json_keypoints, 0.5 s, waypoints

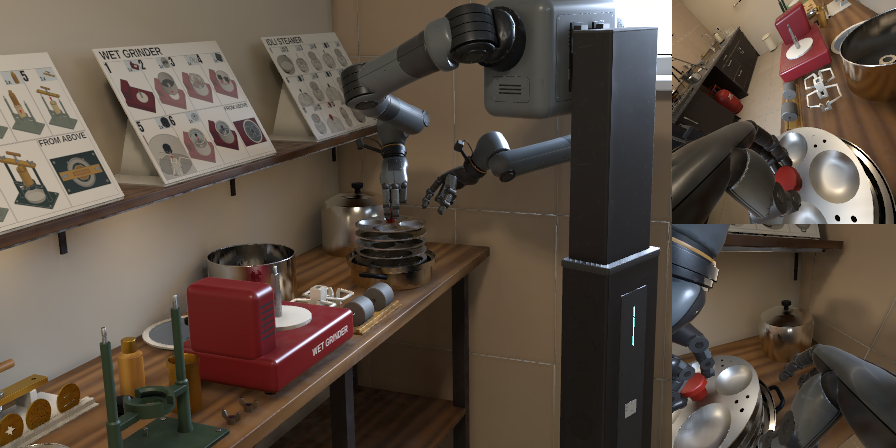R 451 -76 979, 18 54 -82, 91 -41 -7, 41, tips 18 3 123, 27 87 125, 6 35 76, -13 40 67. L 489 54 987, 11 -10 -99, 73 -67 15, 28, tips 17 -23 124, 25 -68 125, 6 -67 124, -13 -42 57. Base. Camera -1094 1673 1473, 72 -65 -22, -68 -74 -4
{"right": {"points": [429.4, -141.3, 1077.2, 423.1, -64.0, 980.7, 478.8, -88.8, 976.5], "thumb": [17.8, 3.1, 123.4], "index": [27.2, 86.7, 125.0], "middle": [5.6, 34.7, 76.4], "ring": [-13.1, 40.4, 66.7]}, "left": {"points": [476.0, 66.1, 1105.8, 506.4, 37.5, 990.7, 471.1, 69.7, 983.6], "thumb": [16.7, -23.0, 123.6], "index": [25.4, -68.1, 125.1], "middle": [5.6, -67.4, 124.3], "ring": [-13.5, -41.9, 56.9]}, "base": [0.0, 0.0, 0.000]}

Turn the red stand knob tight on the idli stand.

{"right": {"points": [429.9, -141.1, 1077.0, 423.5, -63.8, 980.5, 479.2, -88.6, 976.3], "thumb": [17.9, 3.4, 123.5], "index": [26.5, 87.0, 125.0], "ring": [-13.2, 40.4, 66.8]}, "left": {"points": [477.4, 65.9, 1105.6, 507.2, 33.8, 990.8, 471.9, 72.1, 983.0], "thumb": [16.9, -20.2, 124.0], "index": [25.5, -71.4, 125.6], "middle": [5.6, -70.2, 124.6], "ring": [-13.5, -41.3, 56.8]}, "base": [0.0, 0.0, -0.001]}
